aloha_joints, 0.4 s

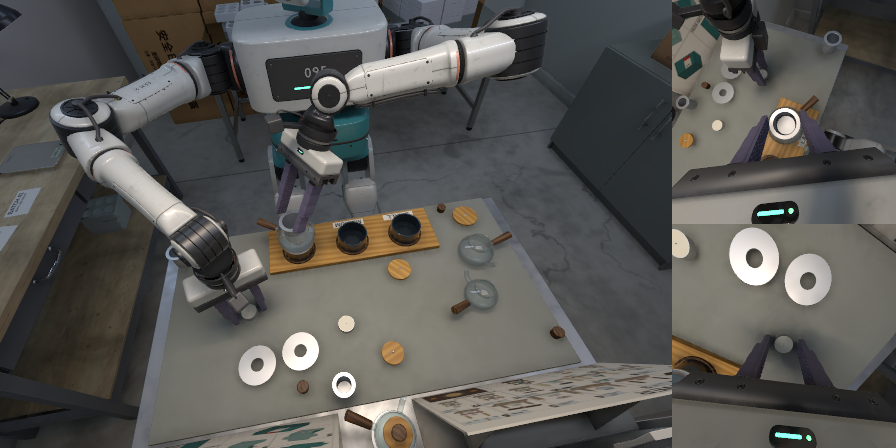R joints 100 34 -110 82 -80 77 23, 537 -207 27, 0 0 -100, 37 -93 0, 50. L joints 112 16 -97 112 -89 59 40, 400 -93 152, 25 -40 -88, -85 -52 0, 57. Torso joints 227. Base. Camera 815 -30 648, -61 5 -79, 13 99 -4
[1.952, 0.283, -1.697, 1.951, -1.548, 1.034, 0.706, 0.44, 1.749, 0.599, -1.919, 1.427, -1.388, 1.349, 0.408, 0.39, 0.227, 0.000, 0.000, 0.000]

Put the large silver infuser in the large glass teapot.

[1.953, 0.281, -1.722, 1.958, -1.561, 1.011, 0.716, 0.43, 1.749, 0.599, -1.919, 1.427, -1.388, 1.348, 0.408, 0.39, 0.228, 0.000, 0.000, 0.000]
